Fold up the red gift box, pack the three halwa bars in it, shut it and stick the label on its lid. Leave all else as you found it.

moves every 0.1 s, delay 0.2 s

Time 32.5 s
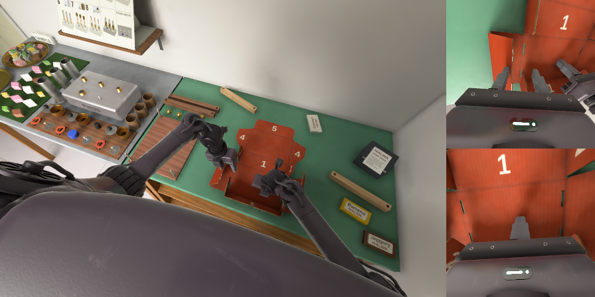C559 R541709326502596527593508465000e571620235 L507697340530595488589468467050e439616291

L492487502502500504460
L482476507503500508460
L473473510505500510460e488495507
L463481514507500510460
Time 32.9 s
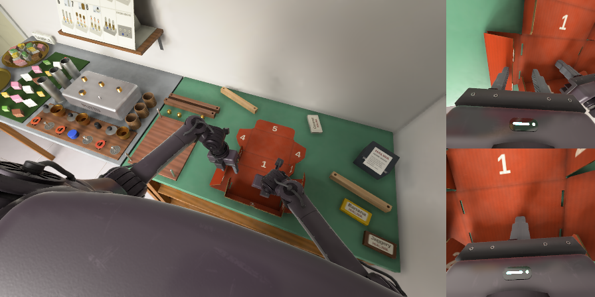C559 R542709326502596527593508465000e571620235 L504693341525596491590474466047e438616291

L454492517507500509467
L447500520508499509500
L447505520509499509500
L460513515507500507500
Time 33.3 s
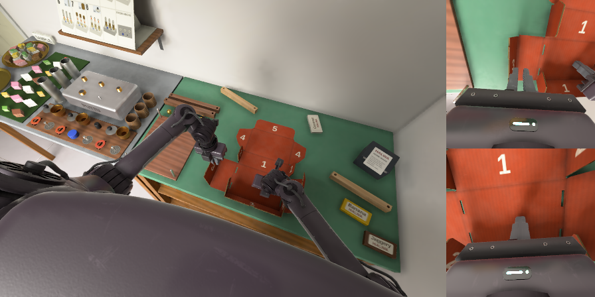C559 R542709326502596527593508465000e571620234 L485688348511599502593491465000e427613291

L476520509504500504500
L491530503502500502500
L502535499
L514530494
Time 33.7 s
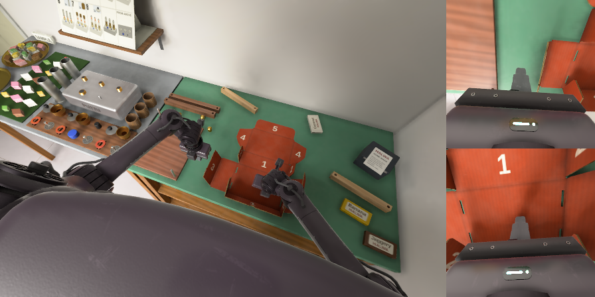C559 R542709326503596526593507465000e571620234 L473697353504600509593500464000e421611290

L524521491501500500500
L530515489
L530511489
L525505490
